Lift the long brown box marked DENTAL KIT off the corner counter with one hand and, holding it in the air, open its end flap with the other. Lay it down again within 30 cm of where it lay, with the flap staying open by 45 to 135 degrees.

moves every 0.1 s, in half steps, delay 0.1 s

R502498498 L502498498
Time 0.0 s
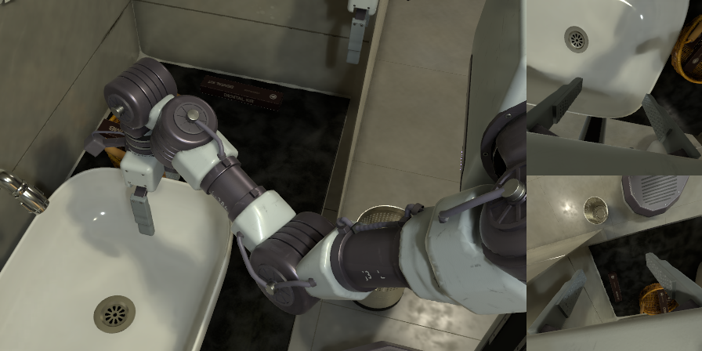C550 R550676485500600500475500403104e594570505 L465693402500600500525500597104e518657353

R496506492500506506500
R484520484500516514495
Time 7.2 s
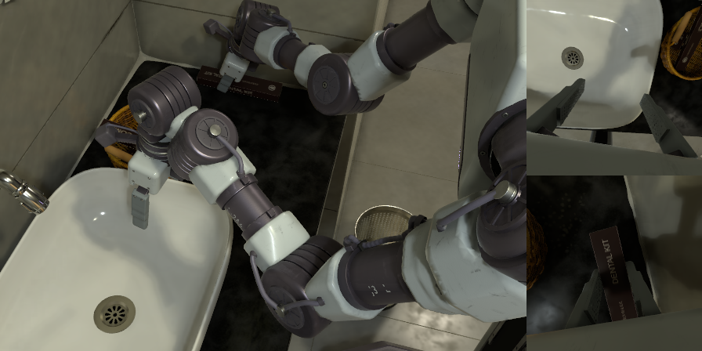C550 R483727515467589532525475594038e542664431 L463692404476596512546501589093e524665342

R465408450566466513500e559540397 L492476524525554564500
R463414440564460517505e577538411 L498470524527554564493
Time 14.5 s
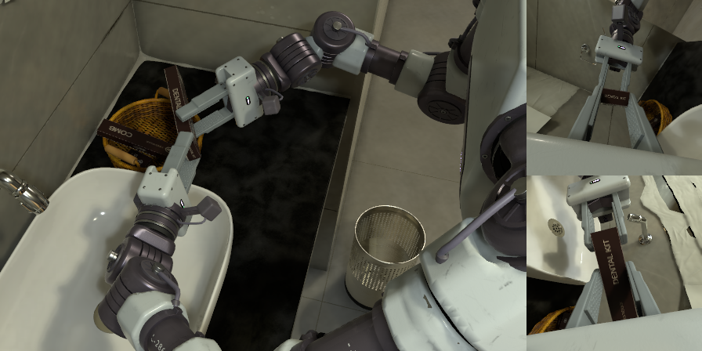C550 R470676426419516444484401496037e587671449 L478675421524493597517599503037e499651304

hold
hold
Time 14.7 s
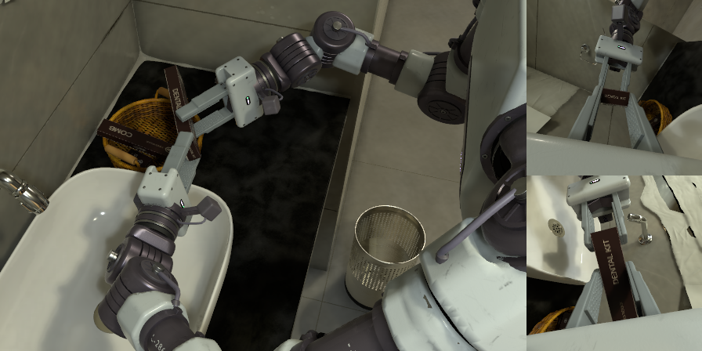C550 R470676426419516444483401496037e587671449 L478675421524493597517599503037e499651304

hold
L502498498500500500511
hold
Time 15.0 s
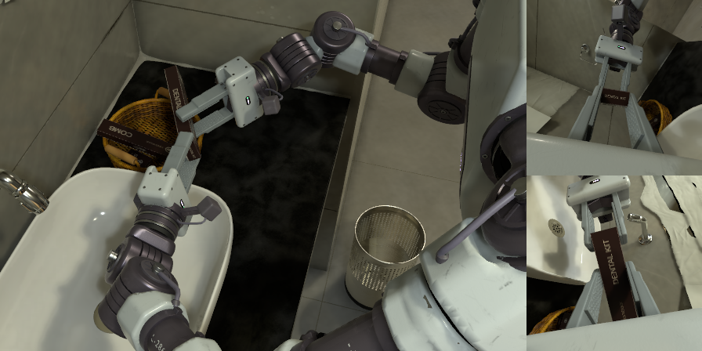C550 R470676426419516444483401496036e587671449 L478675421524493597517599503039e499651304

hold
hold
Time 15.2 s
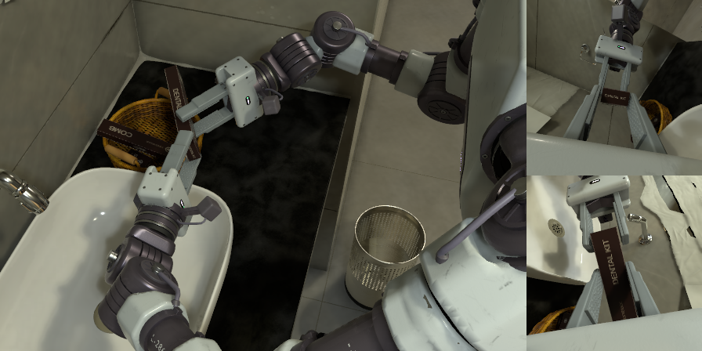C550 R470676426419516444484401496036e587671449 L478675421524493597517599503048e499651304

L504498494502504502500
L508498484502510502500
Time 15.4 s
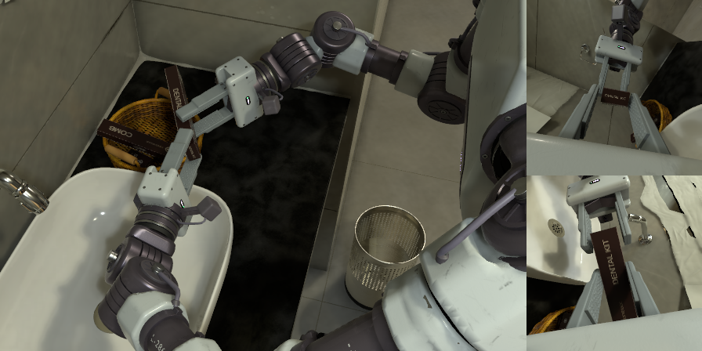C550 R470676426419516444484401496036e587671449 L478675420525493597517599503048e499650304

L510498476504514500500
L510496472504516500500
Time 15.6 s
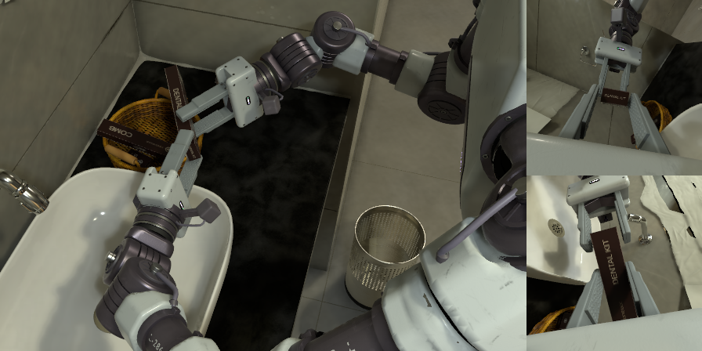C550 R470676426419516444484401496036e587671449 L478675418529492595516599504048e497649304

L510496478502512500488
L506496488
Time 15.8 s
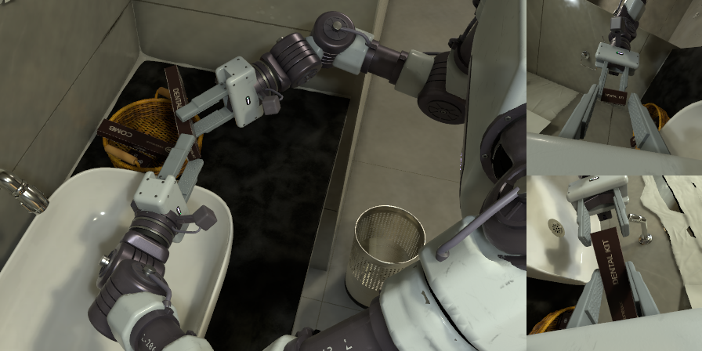C550 R470676426419516444484401496036e587671449 L479675416533491594517599504046e496648304

L504498496500502500500
hold
